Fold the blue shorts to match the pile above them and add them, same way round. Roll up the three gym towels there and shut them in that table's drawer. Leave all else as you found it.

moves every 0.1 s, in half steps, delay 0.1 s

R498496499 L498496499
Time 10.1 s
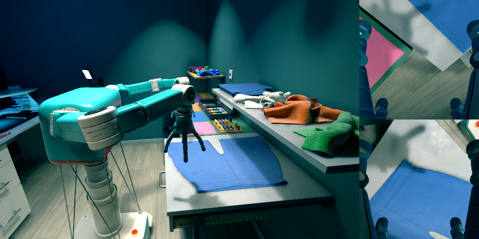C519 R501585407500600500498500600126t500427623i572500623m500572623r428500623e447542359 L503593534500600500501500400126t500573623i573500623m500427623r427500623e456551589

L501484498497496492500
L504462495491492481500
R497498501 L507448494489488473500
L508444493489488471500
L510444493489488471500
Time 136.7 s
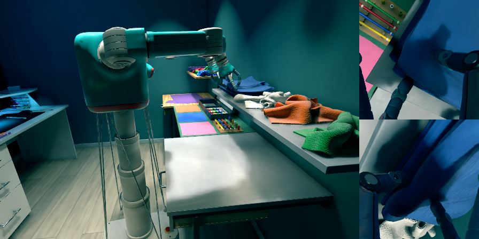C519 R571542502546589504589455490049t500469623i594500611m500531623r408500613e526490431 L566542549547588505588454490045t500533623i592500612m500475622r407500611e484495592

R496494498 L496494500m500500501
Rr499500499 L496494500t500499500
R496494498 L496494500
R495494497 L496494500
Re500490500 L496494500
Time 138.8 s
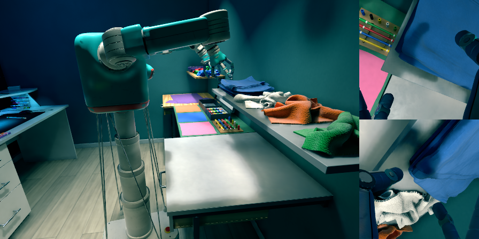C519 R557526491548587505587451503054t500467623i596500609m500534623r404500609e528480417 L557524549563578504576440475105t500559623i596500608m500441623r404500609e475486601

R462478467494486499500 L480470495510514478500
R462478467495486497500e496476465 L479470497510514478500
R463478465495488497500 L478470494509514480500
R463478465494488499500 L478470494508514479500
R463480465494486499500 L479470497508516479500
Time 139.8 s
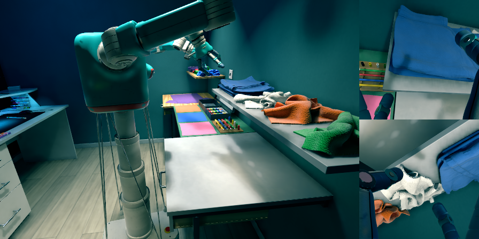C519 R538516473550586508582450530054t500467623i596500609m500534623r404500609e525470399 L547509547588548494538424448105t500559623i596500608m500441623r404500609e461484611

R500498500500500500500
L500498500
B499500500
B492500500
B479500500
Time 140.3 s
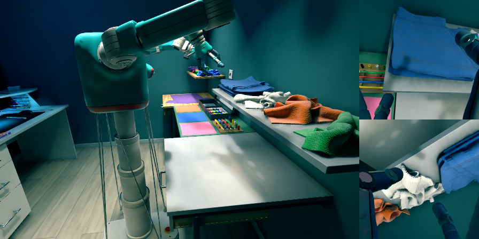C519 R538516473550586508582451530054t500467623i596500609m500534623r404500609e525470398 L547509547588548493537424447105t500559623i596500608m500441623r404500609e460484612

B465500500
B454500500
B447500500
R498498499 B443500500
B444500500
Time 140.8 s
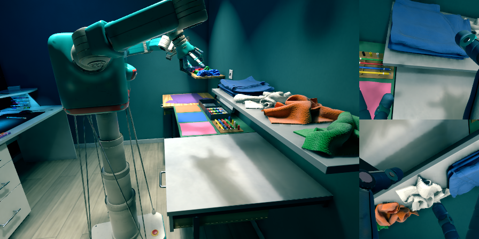C519 R514516468550586508581450530054t500467623i596500609m500534623r404500609e505470394 L523508542588547493537424447105t500559623i596500608m500441623r404500609e440484607

B450500500
B459500500
B472500500
B486500500
hold
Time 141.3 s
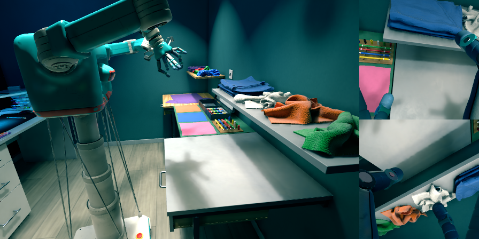C519 R493516463550586508581450530054t500467623i596500609m500534623r404500609e482470388 L502508537588547493537424447105t500559623i596500608m500441623r404500609e417484602

hold
hold
hold
hold
hold
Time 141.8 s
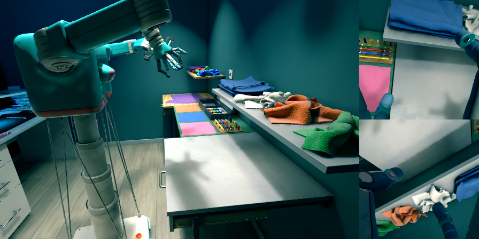C519 R493516463550586508581450530054t500467623i596500609m500534623r404500609e480470388 L502508537588547493537424447105t500559623i596500608m500441623r404500609e416484602

hold
hold
hold
hold
R498502499 L498502499e503514499
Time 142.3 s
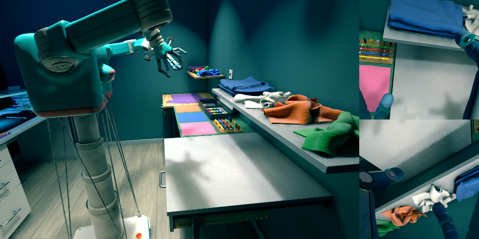C519 R493516463550586508582450530054t500467623i596500609m500534623r404500609e481470388 L502509537588548493537424447105t500559623i596500608m500441623r404500609e416484602

R500510500e504526502 L498510499e504534502
R498520499e506542501 L498520499e504550502
R498528499e505548503 L498528499e504558500
R498536499e504552502 L500536500e504564500
R498542499e505558503 L498544499e503570499
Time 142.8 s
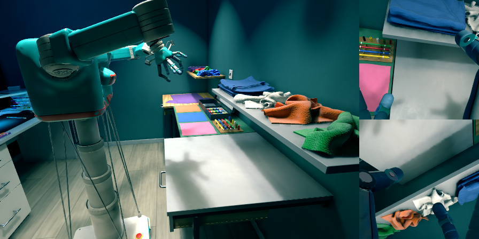C519 R493522463550586508582450530054t500467623i596500609m500534623r404500609e482478388 L502515537588548493537424447105t500559623i596500608m500441623r404500609e417494602

R498542499e505554503 L498542499e503564499
R497534501e504544502 L498534499e503550499
R497530501e502540501 L498530499e503544499
R498536499e502546501 L498534499e503552499
R498540499e504552502 L498538499e503558499
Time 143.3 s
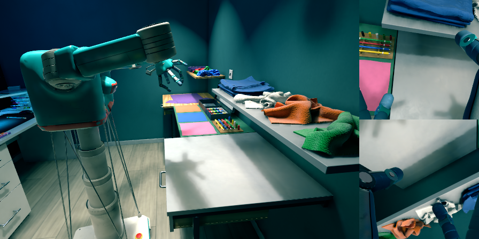C519 R493533463550586508582450530054t500467623i596500609m500534623r404500609e483491389 L503526537588548493537424447105t500559623i596500608m500441623r404500609e418510602

R498536499e504548502 L498536499e503552499
R498532499e502544501 L497534501e502546501
R498536499e504548502 L498536499e503550499
R498534499e504544502 L498534499e503548499
R500532500e502540501 L498532499e503544499
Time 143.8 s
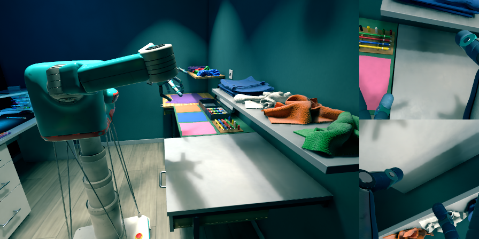C519 R493545463550587508582451530054t500467623i596500609m500534623r404500609e484505389 L503537537588548493537424447105t500559623i596500608m500441623r404500609e418524602

R498536499e504546502 L498536499e503550499
R498534499e504544502 L498534499e503548499
R497528501e504538502 L498528499e503540499
R498528499e504538502 L498530499e503542499
R498528499e504538502 L497528501e503540499
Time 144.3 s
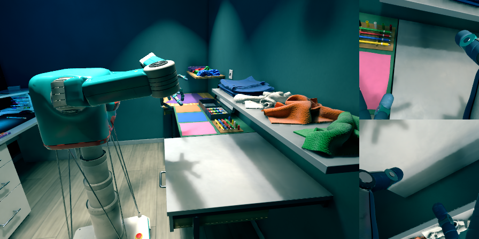C519 R493554463550586508582450530054t500467623i596500609m500534623r404500609e484516390 L503547537588548493537424447105t500559623i596500608m500441623r404500609e419537601

R498530499e504540502 L498530499e504540500
R497538501e504548502 L498536499e504550500
R498542499e505554503 L498542499e505560498
R500542500e505554503 L498542499e505560498
R498542499e505554503 L498540499e505556498
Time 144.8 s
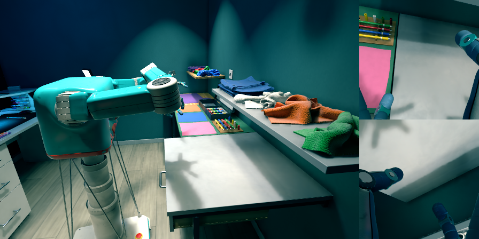C519 R494565463550586508582451530054t500467623i596500609m500534623r404500609e486528390 L503557537588548493537424447105t500559623i596500608m500441623r404500609e420550601

R497540501e506554505 L498540499e505556498
R497538501e506552505 L500538500e505556498
R498536499e507550503 L497536501e505554498
R498530499e507548503 L497528501e507550499
R498520499e506542505 L498520499e508544497
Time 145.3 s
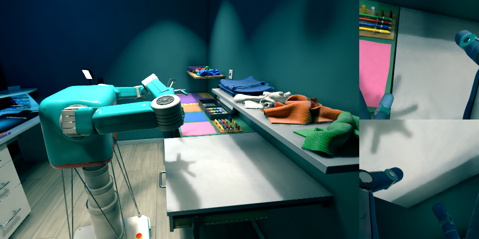C519 R493576463550586508582451530054t500467623i596500609m500534623r404500609e487543391 L502569537588548493537424447105t500559623i596500608m500441623r404500609e421565601

R498510499e505528504 L499510497e506532496
Re501516503 Le504518497
hold
hold
hold
B500500505
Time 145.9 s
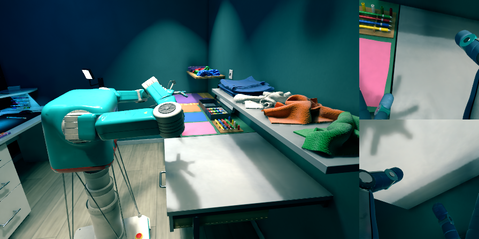C519 R493578463550586508581450530054t500467623i596500609m500534623r404500609e488549392 L503571537588548493537424447105t500559623i596500608m500441623r404500609e423572600

B500500515
B500500527
L495496502 B500501537
R497498501 B500502545
R499500502 B500504554
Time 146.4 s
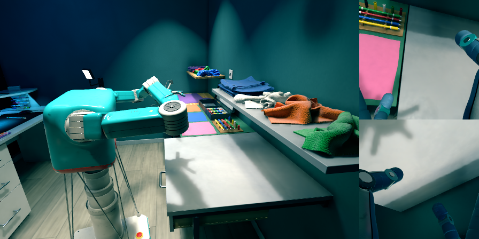C519 R493579470549586511579450536054t500467623i596500609m500534623r404500609e493549399 L497571544588548499541424450105t500559623i596500608m500441623r404500609e414572602

L499500502 B500505561
R499498502 B500507566
B500510570
B500512573
L499498502 B501515576
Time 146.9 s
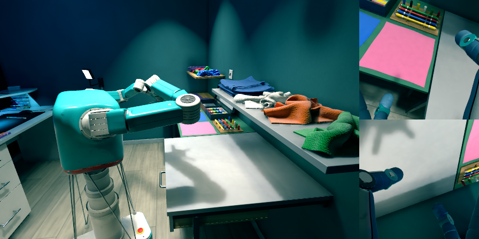C519 R490579494545586522569450553054t500467623i596500609m500534623r404500609e507549425 L476571567586548520551424461105t500559623i596500608m500441623r404500609e382572603

B502517577
B503520574
B503522568
R500498500 B504525562
B503528554
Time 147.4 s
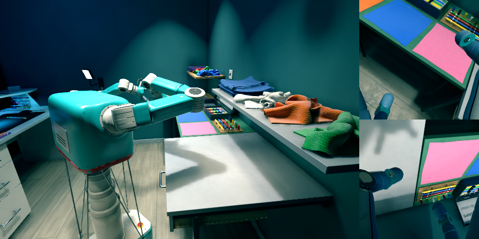C519 R478579522536586535550450571054t500467623i596500609m500534623r404500609e515549461 L443571588576548544561424478105t500559623i596500608m500441623r404500609e342572594

B503530546
L502498496 B502532541
B501534533
B501535523
R500498496 L502496496 B500536519
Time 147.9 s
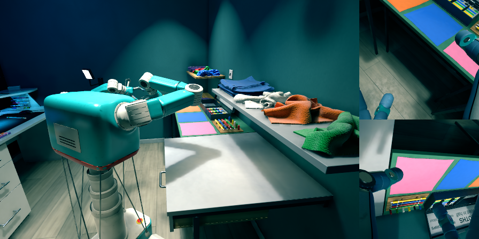C519 R468579540529587541535451580054t500467623i596500609m500534623r404500609e515549486 L421571597566548558564424490105t500559623i596500608m500441623r404500609e320572583

B500538506
R502498496
hold
hold
hold
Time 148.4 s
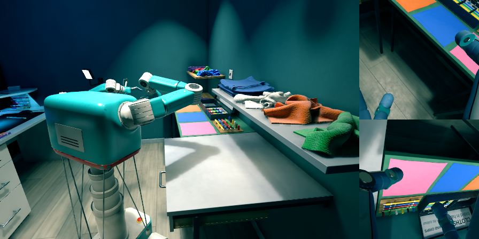C519 R466579543527586542532451581054t500467623i596500609m500534623r404500609e515549491 L417571599564548560564424493105t500559623i596500608m500441623r404500609e317572581

hold
L500498500
hold
hold
B500500500
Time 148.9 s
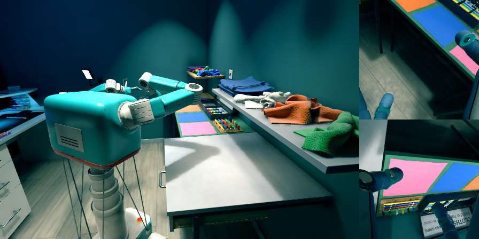C519 R466579542528586542532451581054t500467623i596500609m500534623r404500609e515549491 L417571599564548560564424493105t500559623i596500608m500441623r404500609e317572581

R499492497 L499492497
R498480499e497494501 L500480500e504496497
R496462498e495484502 L494460495e505486494
R495448497e493474501 L494448495e505476494
R498446499e494468499 L498448499e507470494
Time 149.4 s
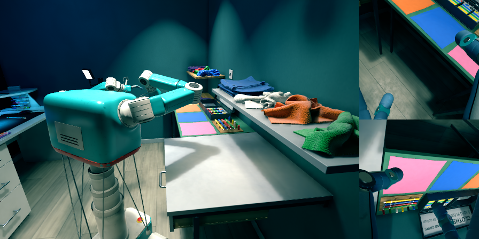C519 R466575542528586542532451581054t500467623i596500609m500534623r404500609e515547491 L417567599564548560564424492105t500559623i596500608m500441623r404500609e318570581

R500452500e496466498 L501450503e504466495
R501454498e497468496 L501454498e504466495
R500456496e497468496 L499456497e503466495
R501458498e497468496 L501458498e503466495
R500456500e496470498 L503456499e504466495
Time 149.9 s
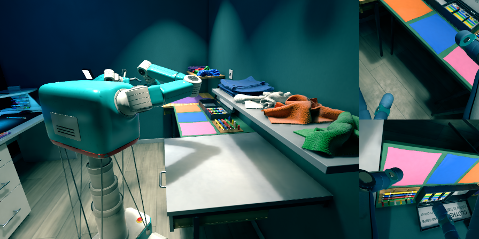C519 R466561542528587542532451581054t500467623i596500609m500534623r404500609e513538491 L417554598564548560564424493105t500559623i596500608m500441623r404500609e319561579

R501460498e496474498 L501460498e503468495
R499474497e498484499 L498474499e499478493
Re497498501 Le500494496
hold
hold
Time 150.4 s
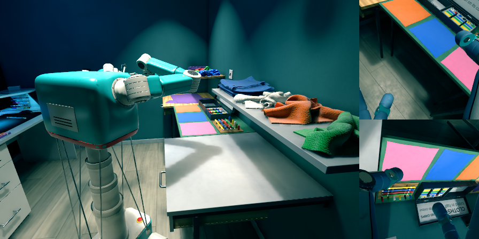C519 R466554542528586542532451581054t500467623i596500609m500534623r404500609e512533491 L417546599564548560564424493105t500559623i596500608m500441623r404500609e319554578

hold
hold
hold
B500500496
B500500489
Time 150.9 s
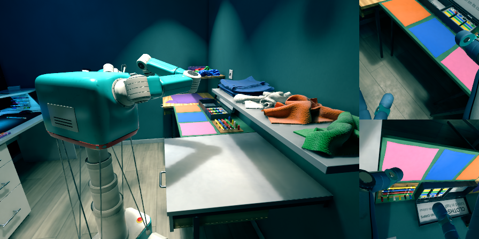C519 R466554542528586542532451581054t500467623i596500609m500534623r404500609e512533491 L417546599564548560564424493105t500559623i596500608m500441623r404500609e320554578

B500500478
R500496496 L500496496 B500500469
L502496496 B500499463
B500497458
B500496452
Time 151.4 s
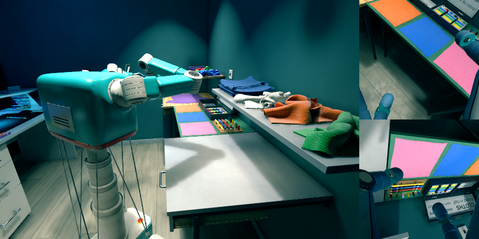C519 R471554536531586540538450578054t500467623i596500609m500534623r404500609e514533481 L427546596568548555563424488105t500559623i596500608m500441623r404500609e328554584

B500495446
R501498498 L501498498 B501493441
B501491436
L503498499 B500489432
B500487429
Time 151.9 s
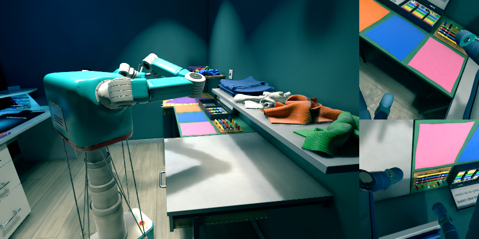C519 R484554519539586532554451568054t500467623i596500609m500534623r404500609e514533457 L453546587578548539559424475105t500559623i596500608m500441623r404500609e354554596

B500484428
R503498499 B500482428
L500498500 B500479426
B500476426
B499473429
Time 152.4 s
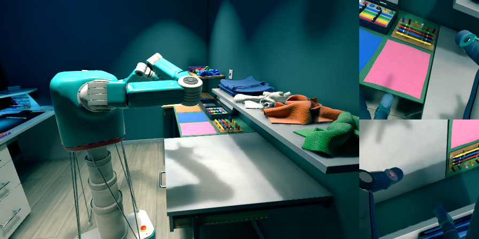C519 R496554492546586519572450549054t500467623i596500609m500534623r404500609e506533423 L487546566587548514549424458105t500559623i596500608m500441623r404500609e395554603

R500498500 B498471429
B498468428
B499465429
L504498497 B499462436
R500498500 B498459446
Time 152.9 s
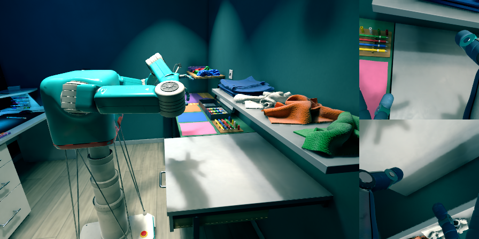C519 R500554461550586504583450524054t500467623i596500609m500534623r404500609e488533392 L515546534587548487534424445105t500559623i596500608m500441623r404500609e439554598

B498456454
B497453454
B498451454
B498450447
B500448448
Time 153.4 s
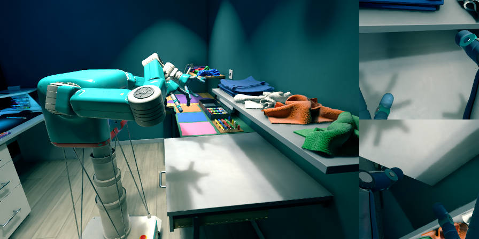C519 R498554441550587494587451506054t500467623i596500609m500534623r404500609e471533376 L528546509582548469522424439105t500559623i596500608m500441623r404500609e467554588

B502446454
B504445459
B506443479
R502498501 L499498502 B507442500
B507441512
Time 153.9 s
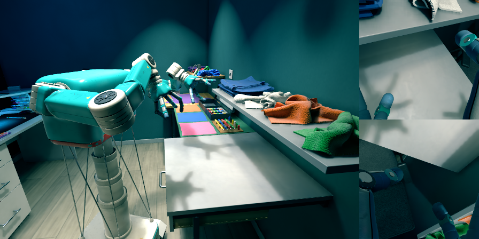C519 R491554422548586484586451490054t500467623i596500609m500534623r404500609e453533365 L533546484575548454509424436105t500559623i596500608m500441623r404500609e488554573

L495496506
R496496500
hold
hold
L497496496
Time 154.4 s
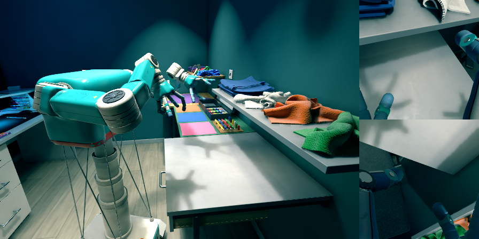C519 R493554426548586486587451493054t500467623i596500609m500534623r404500609e458533367 L533546490576548457512424437105t500559623i596500608m500441623r404500609e484554577

hold
hold
hold
hold
hold
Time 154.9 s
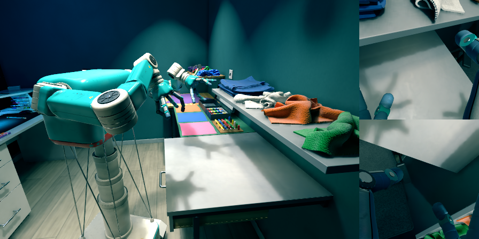C519 R492554424548586485586451491054t500467623i596500609m500534623r404500609e455533365 L533546486575548455510424436105t500559623i596500608m500441623r404500609e487554574

R495486491491488500500t500493500m500507500e492470485 L495492496497498501500t500493500m500505500 B500500499
R489474482480474500500t500484500m500515500e482436472 L492484489496496500500
R484470473478472501500m500515500e473424468 L488480479494496499500m500506500
R492474485478470501500e474424479 L494484493494490499500m500506500
R500474487478468501500e471428482 L497490496493490501500
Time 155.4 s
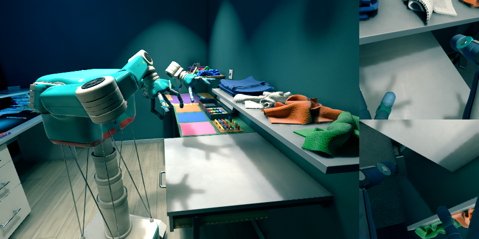C519 R489550420550585482587451509078t500454623i596500609m500545623r404500609e450522361 L531544483576546455511422439094t500553623i596500608m500445623r404500609e489554571

R490468480478470501500e465430479 L489480490494494499500t500499500
R483470474478472501500e464442479 L486480482496496500500t500498500
R487472476479472501500e469464481 L493484481496494500500t500501500m500502500
R491472476479472501500 L499486484493494501500t500494501i499500502m500512500r501500502
R491472476478472501500 L494484484493496501500t500498500i500500501m500501500r499500500
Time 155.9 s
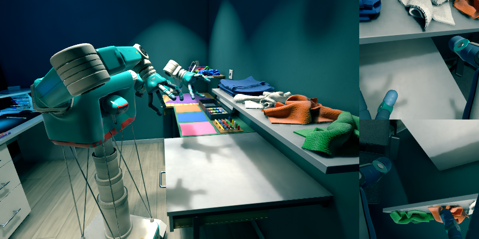C519 R489543415555581480579457543085t500451623i596500609m500549623r404500609e443505356 L531540481579545458516419444088t500552623i596500608m500450623r404500609e491554565

R488470479478470499500 L491484487496494500500m500498500
R490470480478470499500 L491484487494494499500
R490472478478472501500 L493484486494494499500
R490474478478472501500 L493484486496494500500i501500499
R490472480478470501500 L493482488496494500500i502500498e508486482
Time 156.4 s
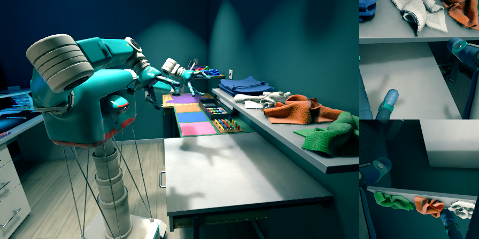C519 R487536409560577479563469571085t500451623i596500609m500549623r404500609e436502350 L529537477581543460520416450085t500550623i595500610m500451623r404500608e494553559

R490470480478470501500 L491484487493494501500e508482484
R490472478478470501500 L493484488493494501500e508480488
R490472478478472501500 L494484489494494499500e507478486
R489472477478472499500 L493484488494494499500e507478486
R490472480478472499500 L493486488495494502500e507478486
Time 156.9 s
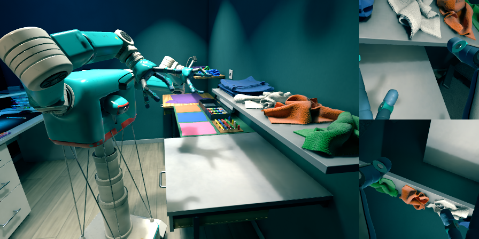C519 R484528403566573481540487591085t500451623i596500609m500549623r404500609e427499345 L528533473583541462523413456085t500550623i595500610m500451623r404500608e496548555

R495476482475472502500 L493484488495494502500e507476486
R501480487473474501500 L493484486494494499500e506478483
R508486493471478500500 L493484486494494499500e506480483
R511488496470480499500 L493484488496494500500e505476485
R512490497470482499500 L493484488495494502500e505476485
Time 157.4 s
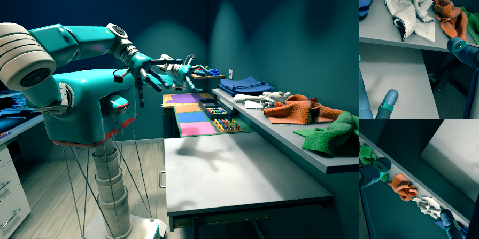C519 R484523398570569481517510598085t500451623i596500609m500549623r404500609e421498342 L526529469585539465525411463085t500550623i595500610m500451623r404500608e498542551

R514490498470482499500 L493484486493494501500e504478482
R514490498470480499500 L493484486494494499500e504478486
R512490497470480499500 L493484488494494499500e503476488
R512490497470482499500 L493484488495494502500e503478488
R512490497468482498500 L493484488495494502500e502480481
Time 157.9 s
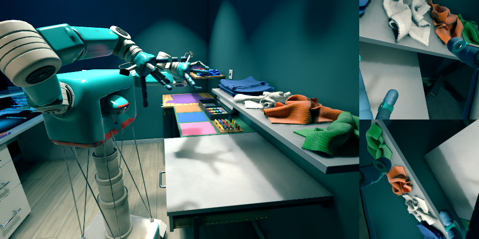C519 R489521397574562475499538592085t500451623i596500609m500549623r404500609e423497344 L525526466587537468528409469085t500550623i595500610m500451623r404500608e499535546

R514490498468480498500 L493484488494494499500e501478483
R512490497470480499500 L493484486494494499500e501476487
R512490497470480499500 L492482485494494499500e500472485
R512492499470480499500 L491484487496494500500e500480480
R512492497470482499500 L493486488495494502500e500478482
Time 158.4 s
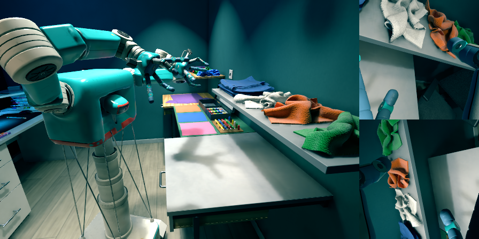C519 R493518396580553472484564575085t500451623i596500609m500549623r404500609e424496344 L523522462589536471530407476085t500550623i595500610m500451623r404500608e499528542

R515488496470482499500 L495484487493494501500e500478482
R512488497470480499500e499506497 L493482488494494499500e499476484
R511490496470480499500 L491484487496494500500e498478481
R512492497470480499500 L493484486495494502500e498476486
R512490497470482499500 L493484488493494501500e496474485
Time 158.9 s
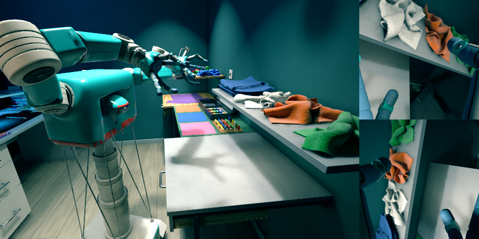C519 R497516395585545473473583549085t500451623i596500609m500549623r404500609e423497344 L522518458590535474532407483085t500550623i595500610m500451623r404500608e499522537

R512490497470482499500 L493484488494494499500e497478488
R512490497470480499500 L493484488496494500500e495478482
R512490497470480499500 L493484486496494500500e495478482
R512490497470482497500 L493484488494494499500e495482482
R507494499481488498500 L494490493e497488492
